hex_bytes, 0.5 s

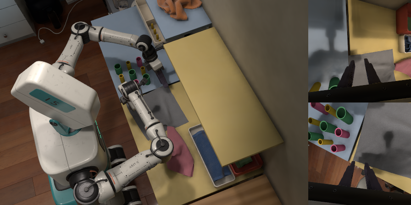R -246 1447 764, -17 96 23, 53 29 -80, 31. L -74 1450 878, 29 91 -29, 41 -39 -82, 32. Base. Camera 1515, -8 88 47, 100 9 0

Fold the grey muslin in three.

8A9A476877D9812500BB27CF7E778B7C48CD53FB86800800800
